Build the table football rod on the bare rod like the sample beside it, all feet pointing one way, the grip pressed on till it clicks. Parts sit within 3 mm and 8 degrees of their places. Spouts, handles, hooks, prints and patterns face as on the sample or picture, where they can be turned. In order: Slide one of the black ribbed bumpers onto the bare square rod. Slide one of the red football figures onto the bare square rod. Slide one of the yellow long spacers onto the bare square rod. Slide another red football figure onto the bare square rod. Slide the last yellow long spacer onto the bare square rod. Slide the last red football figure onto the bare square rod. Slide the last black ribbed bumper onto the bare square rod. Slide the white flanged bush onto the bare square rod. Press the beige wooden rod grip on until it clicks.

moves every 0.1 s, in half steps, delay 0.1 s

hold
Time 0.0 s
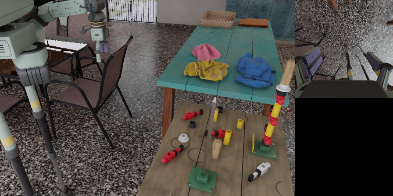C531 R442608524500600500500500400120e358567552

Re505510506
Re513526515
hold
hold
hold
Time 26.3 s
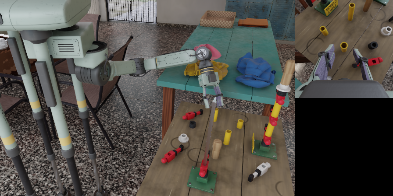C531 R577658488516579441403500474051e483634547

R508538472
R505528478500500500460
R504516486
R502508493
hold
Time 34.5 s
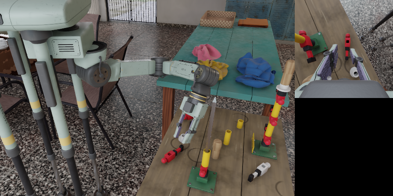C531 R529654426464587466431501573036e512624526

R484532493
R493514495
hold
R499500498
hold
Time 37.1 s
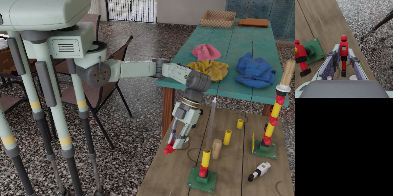C531 R525648420466588466430501571021e516618523

R523398484500488503500e523436481
R523398484500486500500e519438482
R524394485499486498500e516434482
R524392488500486500500
R521394488500486500500
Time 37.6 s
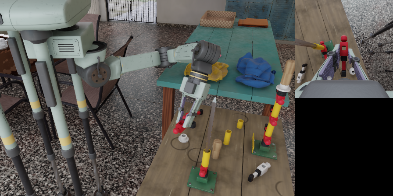C531 R531620417470588462421500562021e521601517

R521392491500484500500e506432479
R518396493498484501500e500430484
R521396491498484501500e499428477
R523400484500484500500e500432469
R530410467500482500500e503434456
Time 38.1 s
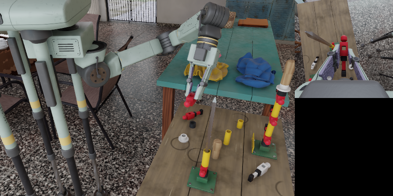C531 R538588413477587458412500548021e522581510

R537424451500482500500e505440444
R542450441499484498500e510456437
R541476440499486498500e509472443
R530498454499490498500e508488462
R515510474e506500482
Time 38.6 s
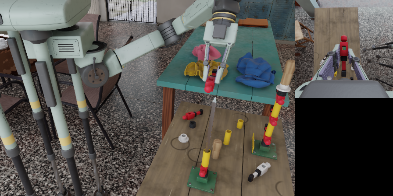C531 R547576400482587455407499536021e524570495

R507510489
R503506497
hold
hold
R501510502
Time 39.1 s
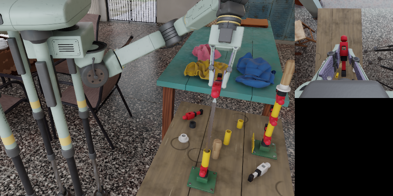C531 R548577398483587454406500535021e525571495

R501522502
R501532502
R500536500
R500538500e502516514
R500544500
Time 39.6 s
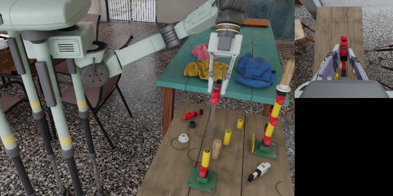C531 R549585398483587454406500535021e526576498

R500558500
R500576500
R501590502e504546523
R500598500e501548526
R498604501e501554523
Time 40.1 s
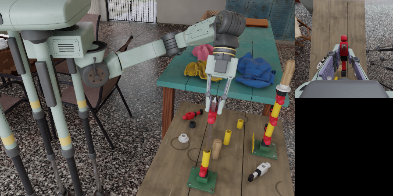C531 R549604398483587455406500535021e527588503

R500600500e501556517
R500588500e499544514
R498576501
R500554500
R501534502502500499512
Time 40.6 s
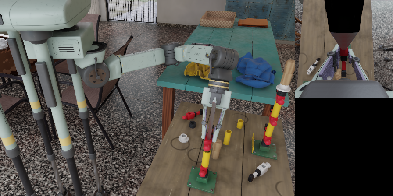C531 R548629398483587454406500535021e526600507

R500518500
R500506500500500500500
hold
hold
hold
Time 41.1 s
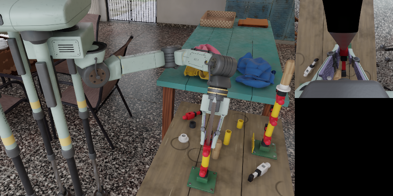C531 R548632398483588455406500535027e526601507

R500500500
hold
hold
R503500510500500500521
R509498524
R517498546
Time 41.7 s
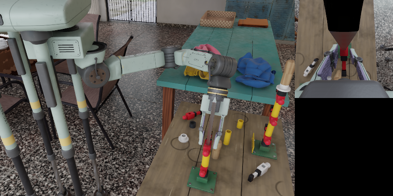C531 R549632400483588455406500535037e526602509

R525500565e482504544
R535502580e477502548
R542504585498502501500e476510543
R546510584497504503500e478518536
R554516580497504503500e482518528
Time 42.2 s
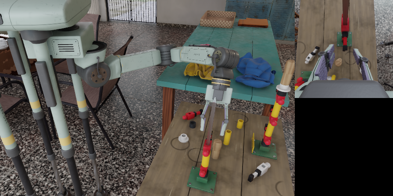C531 R558633419482587454407500536055e519605520

R562524568494506502500
R570532562494508502500
R570532562493510504500
R567528564493510504500e507510486
R562522568493510504500e509504482
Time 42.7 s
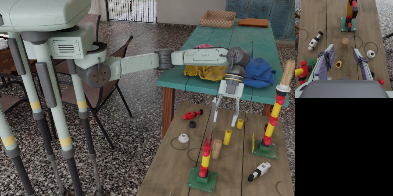C531 R576640438476583449410500543055e519611520

R556520568493510504500e515498477
R542530554494508502500
R527536532496506501500
R512532511
R502526499
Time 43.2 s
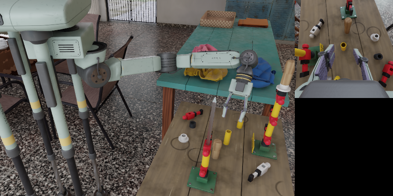C531 R587648452469578446413500550055e522613515

R499516496
hold
R500500500
hold
R500500500
R498508494
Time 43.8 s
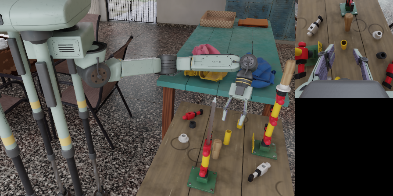C531 R587650452470579447413500550055e522614515

R493520488
R488534479
R484540472500500500483
R482544469e497522500
R483544470
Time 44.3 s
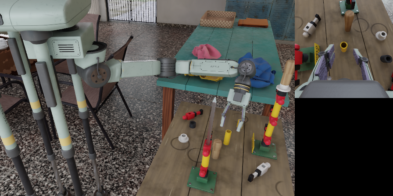C531 R584658446470579447413500550051e521620515

R485538476
R490528482500500500460
R494516490
R496508495
hold
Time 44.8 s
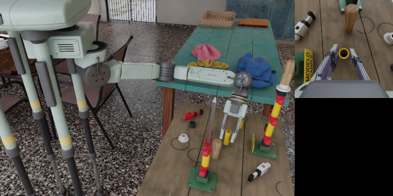C531 R581666441470579447413500550023e520624515

hold
R500488500
R499472498
R494448490e505472503
R487430482e507462505
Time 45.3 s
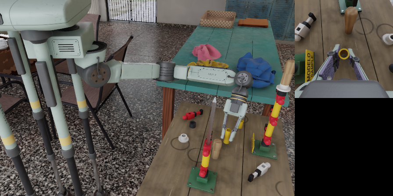C531 R581662441470579447413500550021e520621516

R481418471
R475416464
R471412459
R470412457e511460491
R467410454e511456488
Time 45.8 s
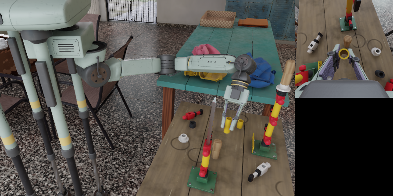C531 R575639432470579447413500550021e522611515

R468412456e511456485
R467408454e511452485
R467408454
R470408457
R468408459498500501500e509448474
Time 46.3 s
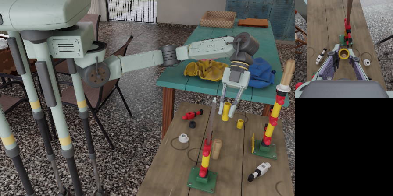C531 R566614420470579447413500550021e525598510

R468410462e507444474
R468406462e506442469
R468408462e504446468
R467410457e502446465
R463416453e502446459
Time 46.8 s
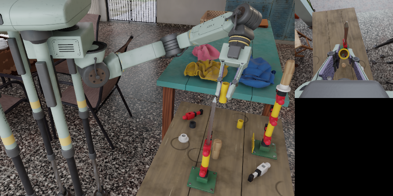C531 R557588409469579447413500550021e526582502

R462428448e501454457
R465448446e501468463
R469470448e502478467
R478494464498500501500e503494482
R489508481e502504496
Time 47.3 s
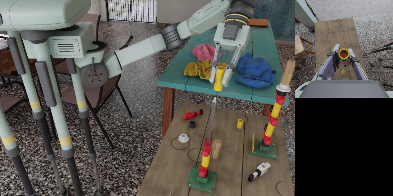C531 R547574395469579447413500550021e526574492

R498508494
hold
hold
R500512500
R501526502
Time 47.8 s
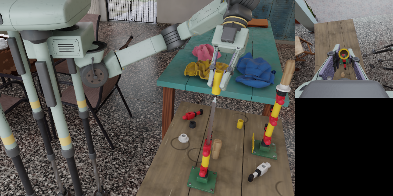C531 R547575393469579446413500550021e527575493

R501534502
R501538502
R500544500
R500550500e501524517
R500568500e501534523
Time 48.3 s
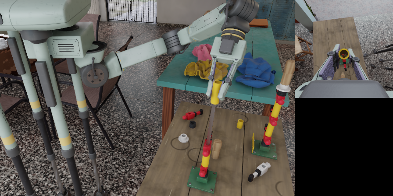C531 R547586393469579446413500550021e528582496

R501586502e504550523
R501600502e502556524
R500604500e499558524
R500598500e498554520
R500582500e497546515
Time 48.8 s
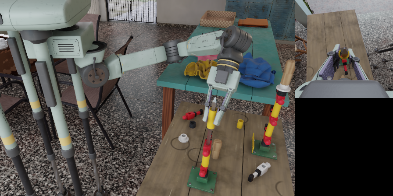C531 R547611394469578446413500550021e528597502

R501562502
R501538502500500500514
R500520500
hold
hold
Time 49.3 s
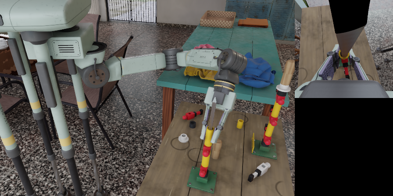C531 R547623394469578446413500550028e528603504

R500500500
hold
hold
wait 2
R506496510500500500520
R515490527
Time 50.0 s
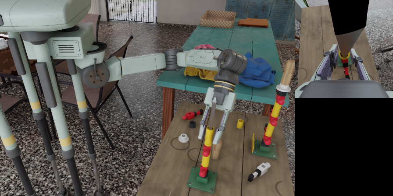C531 R547623394469579446413500550036e528603504

R525486552500502500500e492494528
R532486575500504500494e485496541
R527498592502508499500e478502549
R518514602503512497500e472510554
R504530601503514497500e471520553
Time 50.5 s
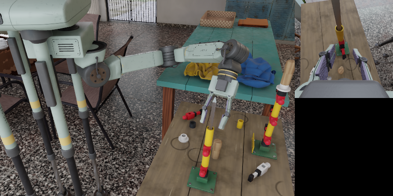C531 R554622416467579449416501555044e523603515

R494540599506516498500e470528548
R490546594507520496500e471526543
R487550597506520495500e466524547
R490552600505520496500e465524545
R494548599505522496500e463500546
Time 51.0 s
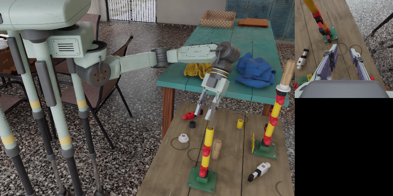C531 R551635443462582458427501568036e513611529

R500544597506522498500e466478541
R504542598507520496500e465466539
R508542600506520495500e467458535
R509542602503520495500e472464532
R512540599503520495500e477474522
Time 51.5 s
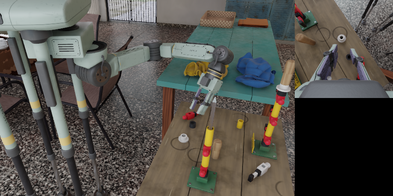C531 R553646469458585469441501581036e504603539

R515544599505520496500e480476517
R515544584505518496500e488492510
R516544572503514495500e491494508
R512536545502508496500e497486503
R509530524502504499500e503492497
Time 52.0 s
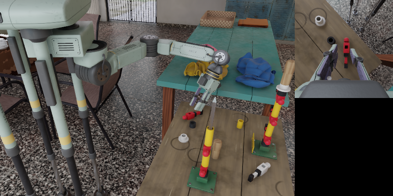C531 R556658491457587477453501588036e500600542

R505516506e505496496
Re502498499
hold
hold
hold
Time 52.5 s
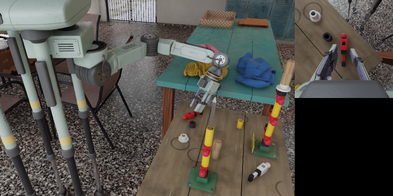C531 R557660492457587477454500589036e501599542

hold
R497506497
R493514495
R488524495
R486528493
R488526492
R491520495502500499463
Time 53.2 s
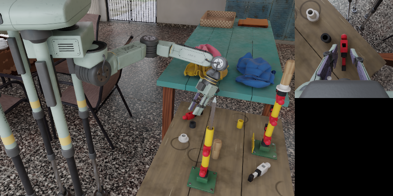C531 R554665490457587477454500589036e499603543

R493514498
R497506500
hold
hold
R500488500e501490502
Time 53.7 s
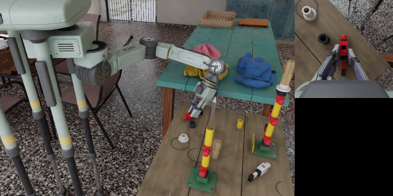C531 R553668490458588478454500589022e499604543

R500474497
R498456488500496500500
R498442476500494500500e503472497
R498432457500488500500e502460496
R498430444498484501500e508464491
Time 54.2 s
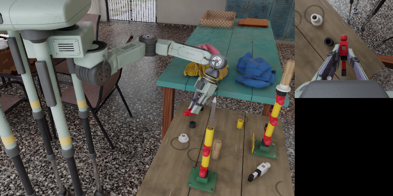C531 R553657486459588477451500587021e499596543

R497428437498482501500e507464489
R496426433498482501500
R496428430500480500500
R498426429500480500500e512462483
R497424427498480501500e512458480
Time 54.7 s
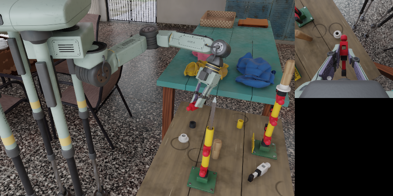C531 R552637468464588470436500577021e502586539

R495426429498480501500e512456477
R495424429498482501500e509452474
R494420427499482498500
R494422430500482500500e515472472
R493422433498484501500e523486471
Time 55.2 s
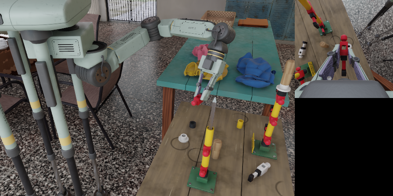C531 R551616448470588464423500564021e505575531

R493420433498486501500e526490465
R492418434500486500500e526484460
R492420434500486500500e528486456
R492418431497486500500e528484453
R494426430498486501500e529486447
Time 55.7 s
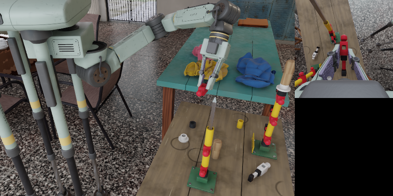C531 R549593429475588459415500553021e513570520

R495432426500484500500e528482440
R497442419500484500500e529486434
R501450416499486498500e528488430
R503466419499486498500
R503484432500488500500e516492448
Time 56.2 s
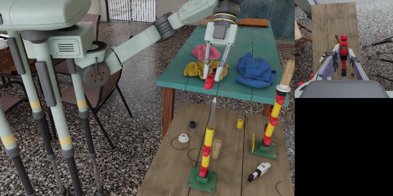C531 R548577408481588456409500541021e520566501

R504498455500492500500e517510465
R504508476497496500500e514518483
R504508492497498500500e506514498
R500504497
hold
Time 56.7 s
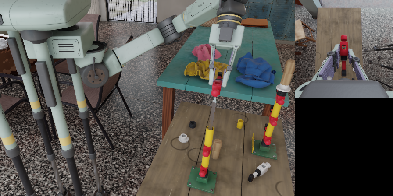C531 R549577399483588455406500535021e523568496

hold
R500510500
R499522498
R500532500
R500536500503500500500
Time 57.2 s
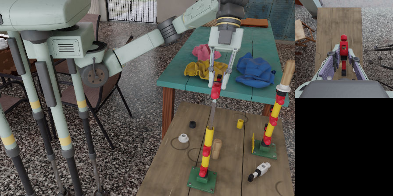C531 R548580398483588455406500535021e524571497

R500538500
R500542500e502518514
R501556502e501526523
R498570501e504536523
R500578500e505542522
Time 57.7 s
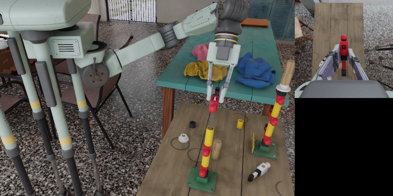C531 R549593399483588456406500535021e525578501

R500574500e504540517
R500554500e502530514
R500536500500500500512e501518510
R500516500
R498506501
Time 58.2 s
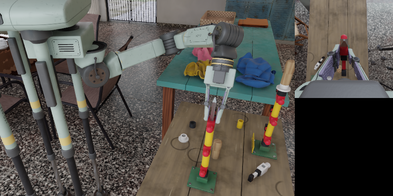C531 R548609398483588455406500535024e525584504

hold
hold
hold
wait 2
R505494509500500500521
R509488524
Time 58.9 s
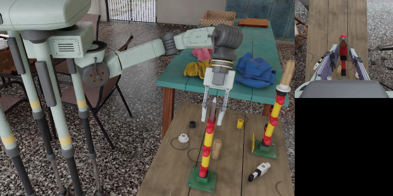C531 R549608399483588456406500535035e525584505

R516478544
R520474564
R521486581498500501500e475504552
R517504592497498500500e469514565
R511526595497496500500e465532571
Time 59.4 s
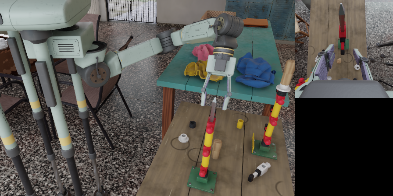C531 R554605418484587454406500535055e520586517

R503546588497498503500e464542566
R498562582497498503500
R496568579497496503500
R496570576497496503500
R496570573497498500500
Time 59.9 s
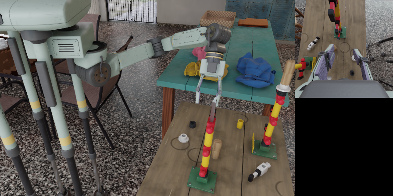C531 R553621440484585450405500531055e508601535

R495572575497498500500e444546552
R495570572497496503500
R496570573497496503500
R496572573498496501500
R497574575498496501500e443548529
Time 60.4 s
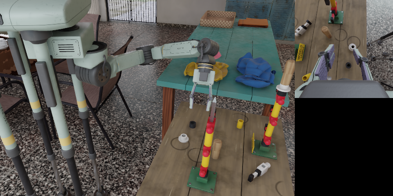C531 R552641461485583447404500528055e493616546

R498572569498498501500e447542524
R499572561498498501500e454538517
R498566548498498501500e461536512
R500548531e474526506
R500530516e488514502
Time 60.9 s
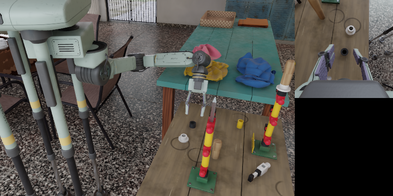C531 R552658476485582444403500526055e482627550

R501516504e497506500
Re498500501
hold
R499498498
hold
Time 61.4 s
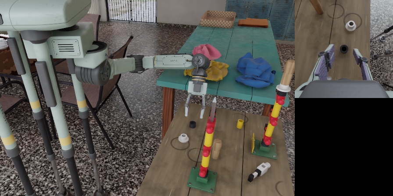C531 R552660476485582445403500526055e482627550

hold
hold
R500498500
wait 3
R499506496
R498514491500500500490
